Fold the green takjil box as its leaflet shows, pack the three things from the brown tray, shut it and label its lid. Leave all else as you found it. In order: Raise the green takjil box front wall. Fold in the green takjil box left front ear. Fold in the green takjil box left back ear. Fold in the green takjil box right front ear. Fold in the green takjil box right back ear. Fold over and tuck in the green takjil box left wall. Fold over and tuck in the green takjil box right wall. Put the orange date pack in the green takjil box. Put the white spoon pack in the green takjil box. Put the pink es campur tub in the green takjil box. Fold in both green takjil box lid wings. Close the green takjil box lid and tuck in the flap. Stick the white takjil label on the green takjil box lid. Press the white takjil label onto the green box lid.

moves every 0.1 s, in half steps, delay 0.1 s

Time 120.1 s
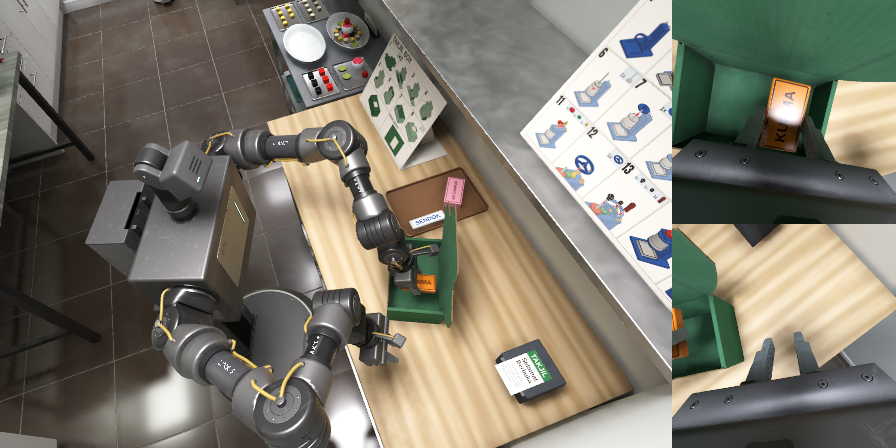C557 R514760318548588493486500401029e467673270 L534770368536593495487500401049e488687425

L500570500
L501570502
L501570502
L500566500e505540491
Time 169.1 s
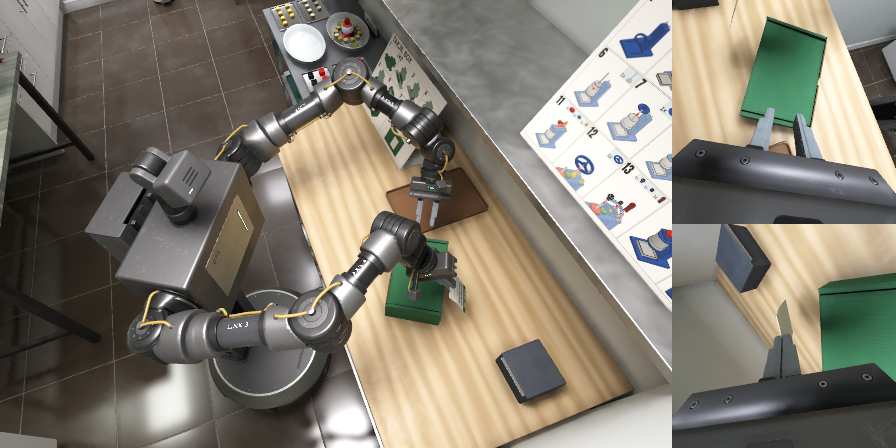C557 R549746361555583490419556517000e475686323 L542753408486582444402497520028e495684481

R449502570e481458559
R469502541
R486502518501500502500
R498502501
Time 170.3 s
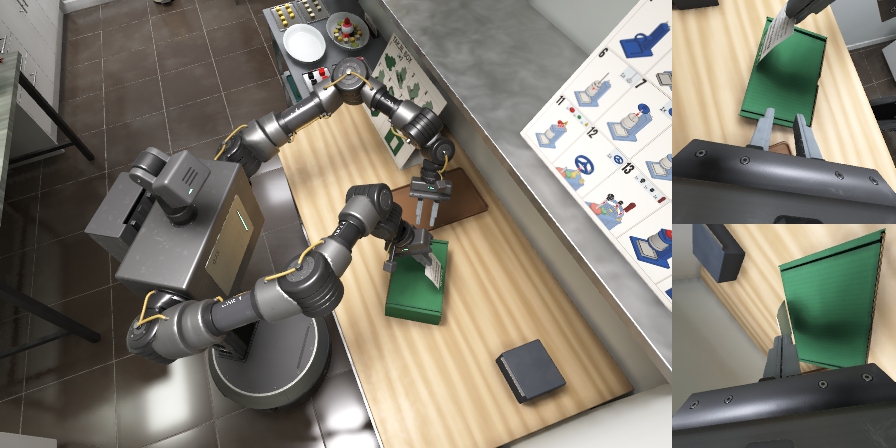C557 R540749374553584488418555518000e472680332 L542753407487582444402497520028e495684481

R479530503499500498500
R466528507499500494500 L500502496
R458532509498500492500 L501512469
R458536509498500490500e496496511 L501526436500502500500
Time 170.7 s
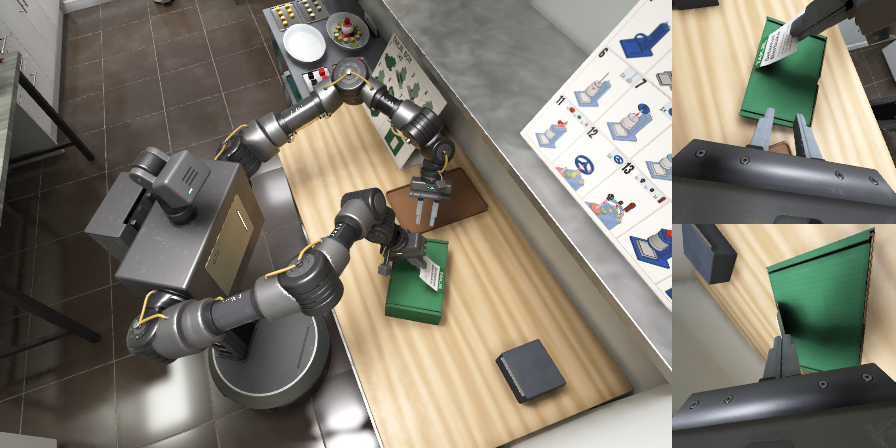C557 R535755375556582488420557518000e472681331 L542754407487582444402497519028e496684480

R461542507498500490500e495496518 L500538411
R469544505498500490500 L499542399500504500500
R478542504498500492500 L496546398
R486538502498500492500 L490550399
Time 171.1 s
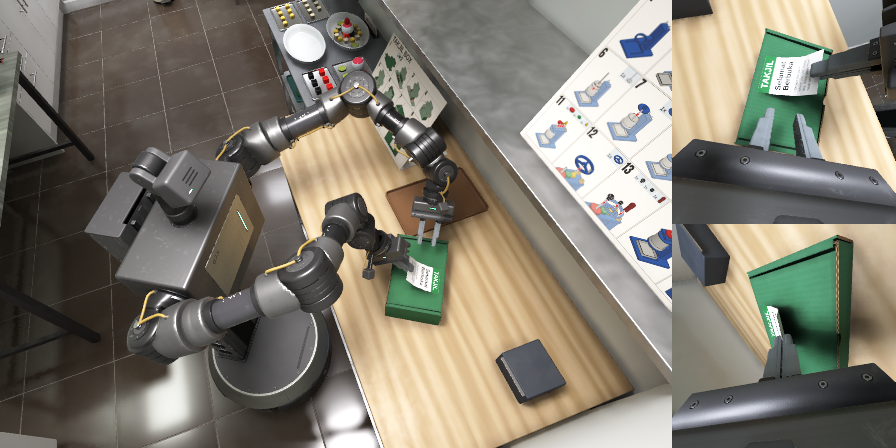C557 R528764376561578486424563517000e472682335 L542761389485582445402497522028e502690466

R492528502 L490546412499500498500
R494520501498500496500 L488540428
R498510501 L492522460
R498504501 L495508485
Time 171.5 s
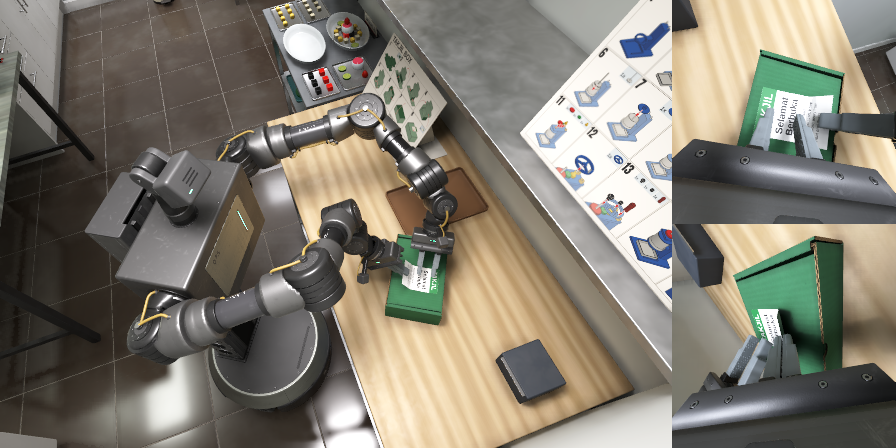C557 R526769377564576486426566516000e473686336 L540770372485582445403497522028e505696455

hold
hold
hold
hold
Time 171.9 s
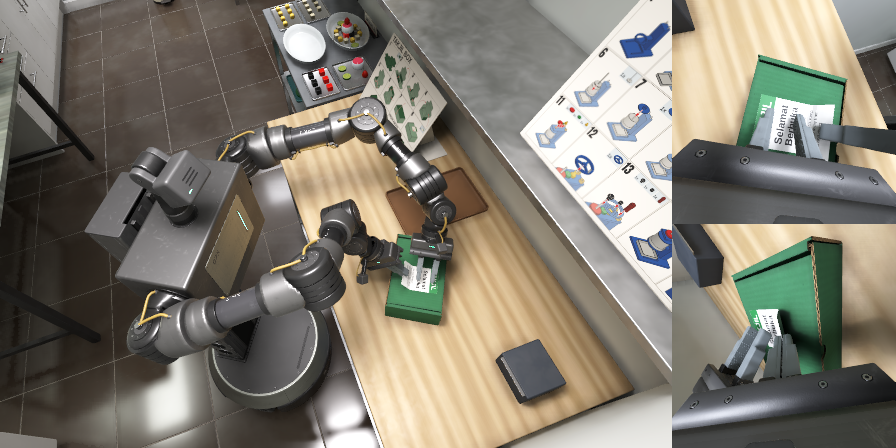C557 R526770377564575486426566516000e473686336 L540771372485582445402497522028e505696455

hold
R499500498
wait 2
L499512498
R499500498500500500518 L501522497
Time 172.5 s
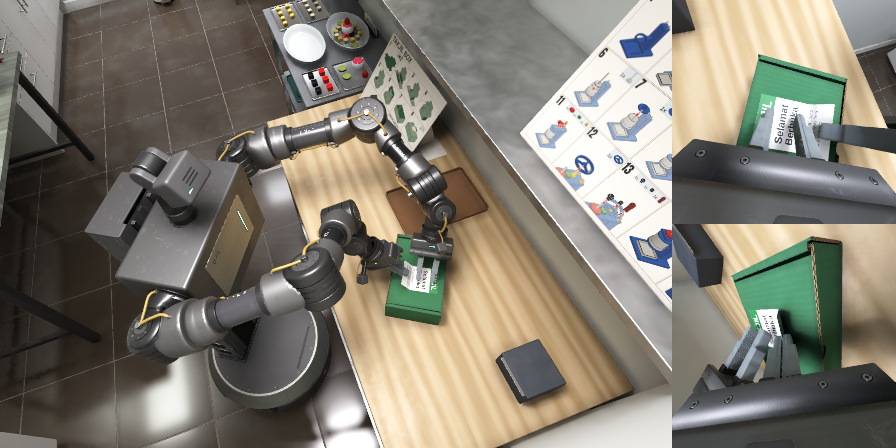C557 R526770377564575486426566516000e473686336 L540771372485582445402498522028e505696455

L501522497
R501502497 L502514499
R499500498 L500514500
hold
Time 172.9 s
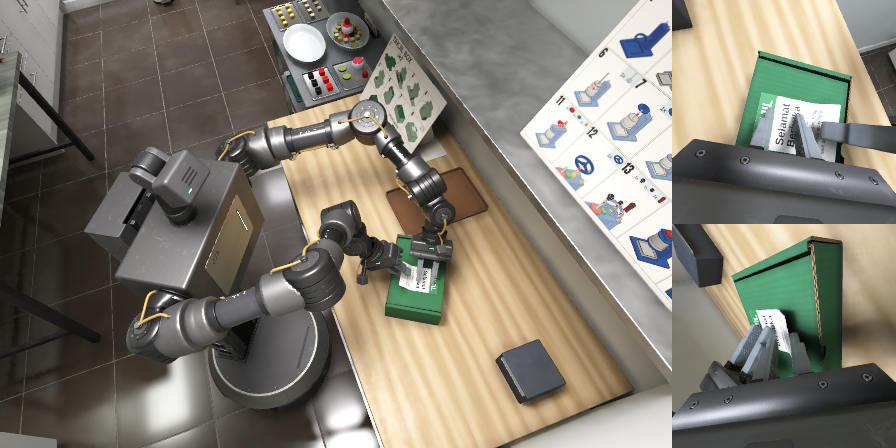C557 R526770376564575486426566516018e473686336 L540773371486582444402498522028e506698455

R498500501 L500516500501500497500
R496502502 L500516500498500492500
R488500503 L498514501499500489500e498498514
R478496504 L497512499499500489500e498498514
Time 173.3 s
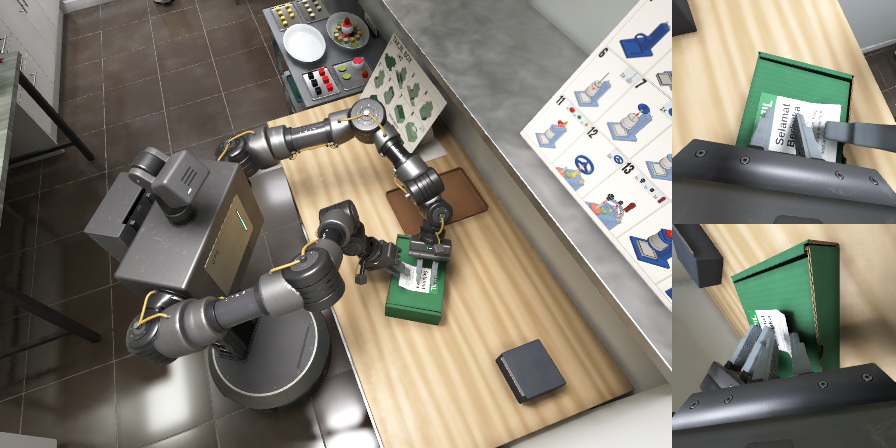C557 R525770377564575486426566516018e473686336 L540773371490581443403504522028e505697458

R464492508e487472519 Le499498507
R452486507500500500540e480458527 L497510499501500497500
R443468496500500500540e470434521 L496498500
R437450479500500500540e465420501 L492486502
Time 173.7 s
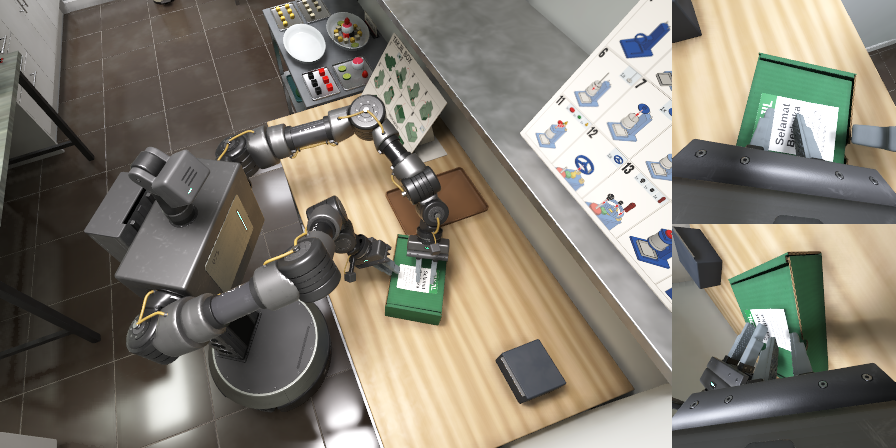C557 R516766378564575486427566516022e469677340 L539773372493582443403507522028e505696459

R451436448500500500540e468416464 L476478505
R470434421500502500540e466414441 L459476506
R483434407501502502529e464418419 L453492509
R487438407e468432409 L460510508
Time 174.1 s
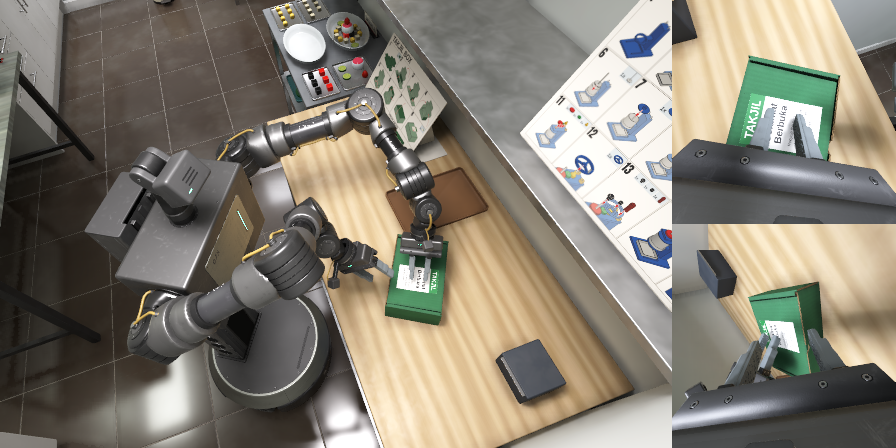C557 R508753364565575486427566517079e462660330 L533770373493582443403507522028e504694464

R491446416e473450409 L474522506
R494454430 L488526503
R494474459 L498522501
R497490484 L500514500
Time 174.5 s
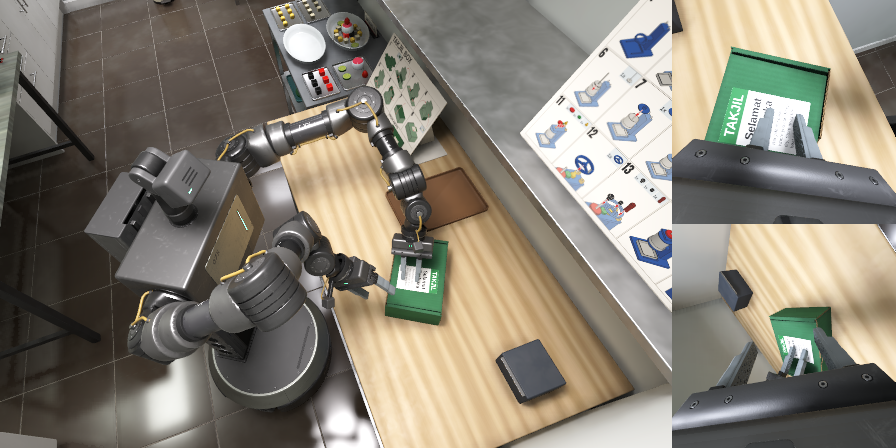C557 R506744350564576486426566517080e457652315 L529773374493582443403507522028e504696466

L500512500
hold
hold
R502500499
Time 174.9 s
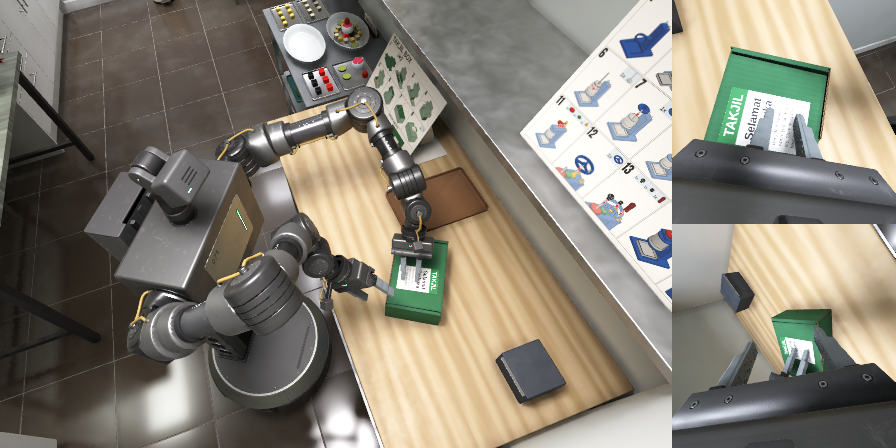C557 R506744350564576486426566517080e457652315 L529773374493581442403507522028e504696466

hold
hold
hold
R504502500
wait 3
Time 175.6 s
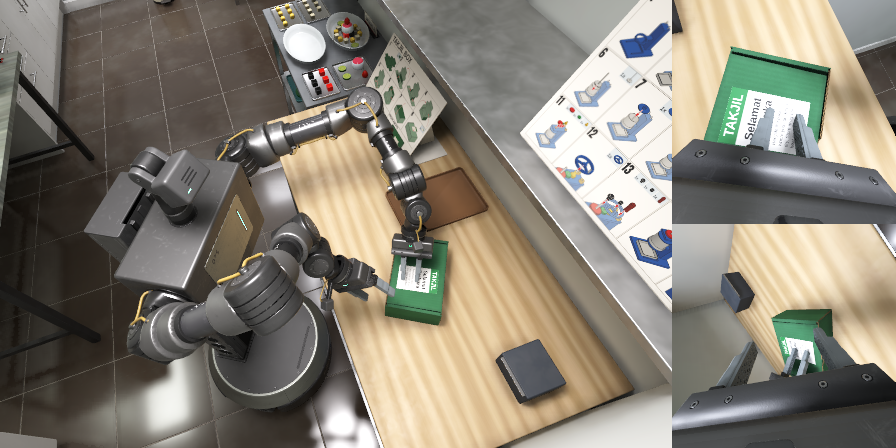C557 R506744350564576486426566517080e457652315 L529773374493581442403507522028e504696466

L503478505502500499540
L505442515503500501540
L513418538501500502540
L519424564500500504537
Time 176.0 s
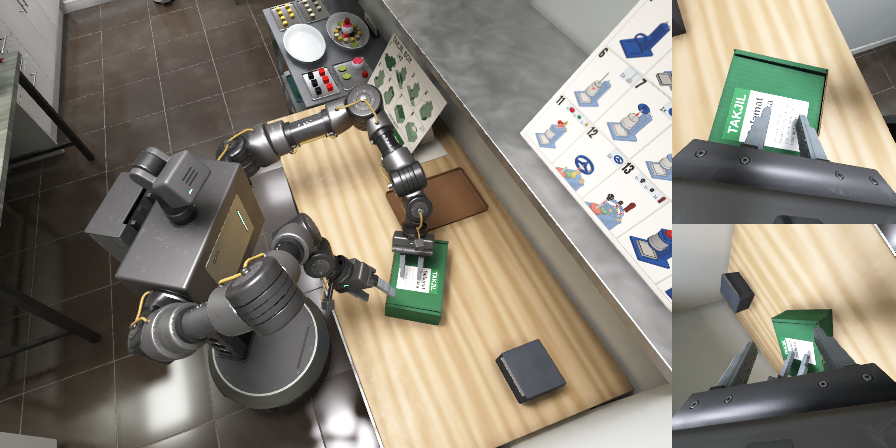C557 R507744350564576486426565517080e457652315 L530767376492582443403506522050e502690469

R498498501 L523434582501500506500
L527440587502500508500
L527444587502500508500
L526446585503500507500
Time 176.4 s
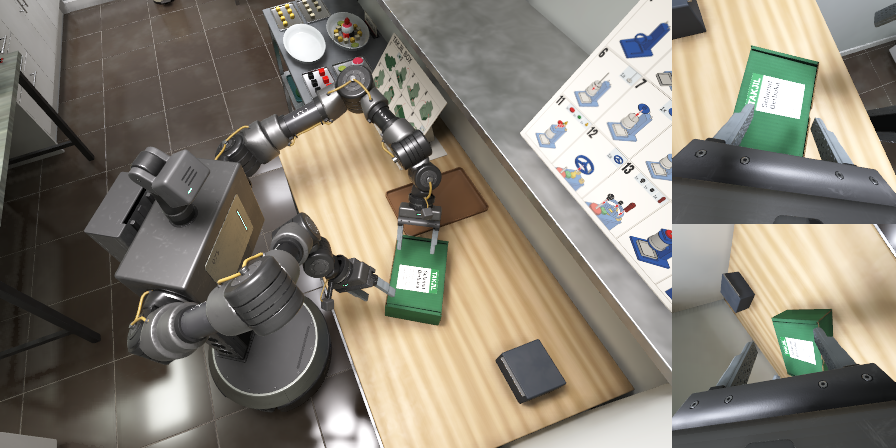C557 R507744350564576486426566517080e457652315 L535753392489582443402502522080e497683478

L522452576503500505500
L519460564502500504500
R500500500 L512476539
hold
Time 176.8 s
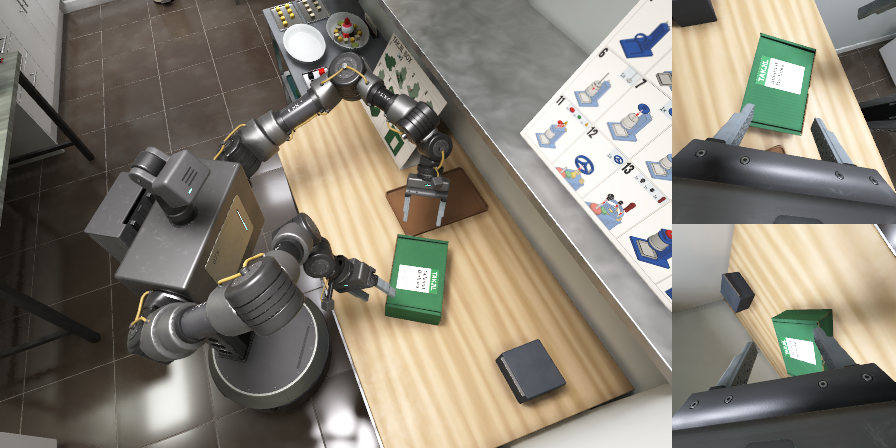C557 R506744350564576486426566517080e457652315 L539744407486582444402498522080e493678482

hold
hold
hold
L500500500
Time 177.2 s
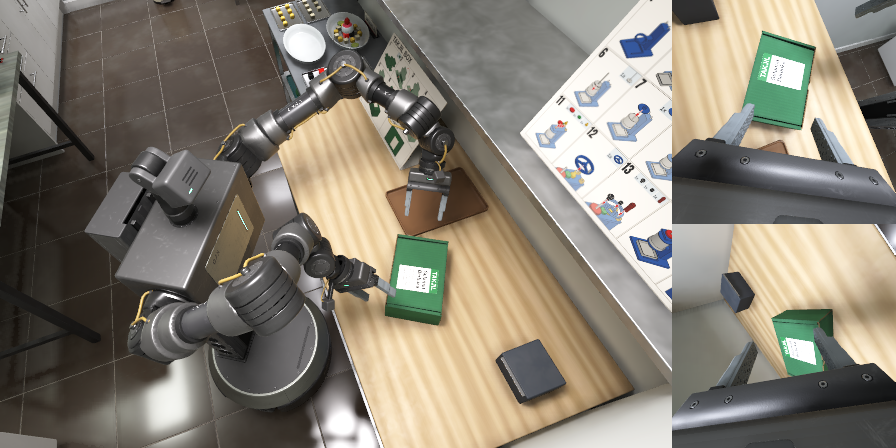C557 R507744350564576486426565517080e457652315 L540744407486582445402498522080e493678482

hold
hold
hold
hold
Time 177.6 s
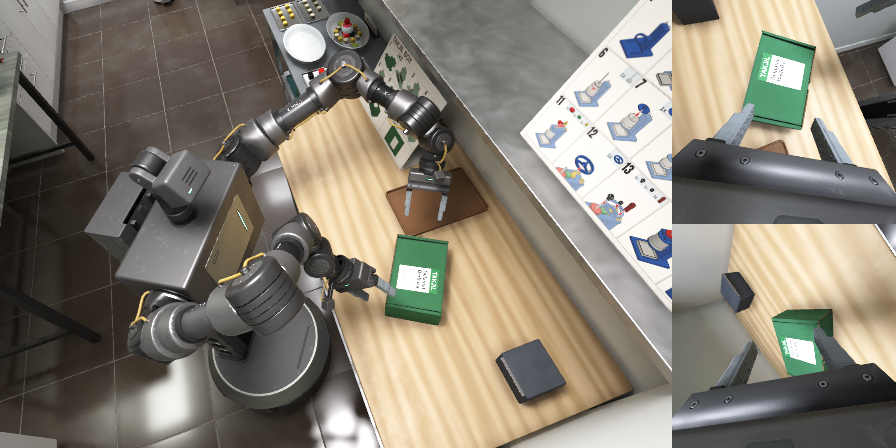C557 R507744350564576486426565517080e457652315 L540744407486582445402498522080e493678482

hold
hold
hold
hold
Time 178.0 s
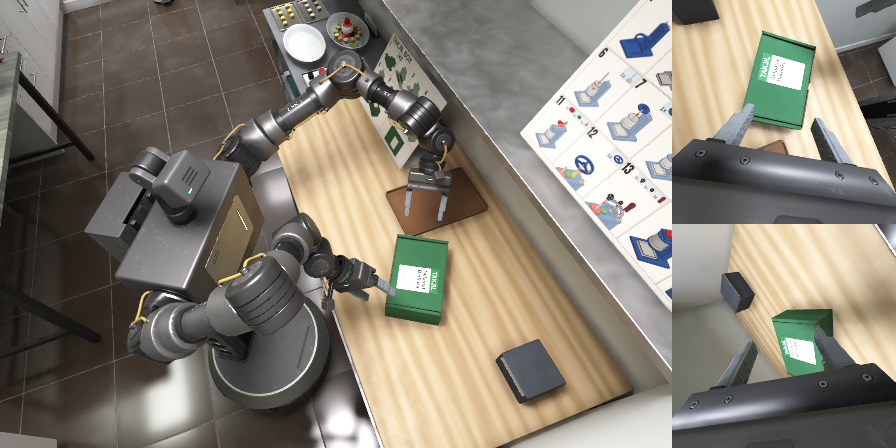C557 R507744350564576486426565517080e457652315 L540744407486582445402498522080e493678482

hold
hold
hold
hold
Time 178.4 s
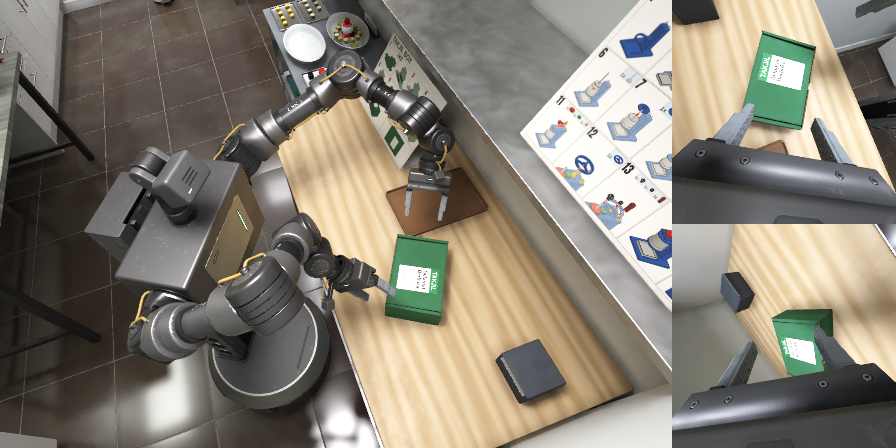C557 R507744350564576486426565517080e457652315 L540744407486582445402498522080e493678482

done
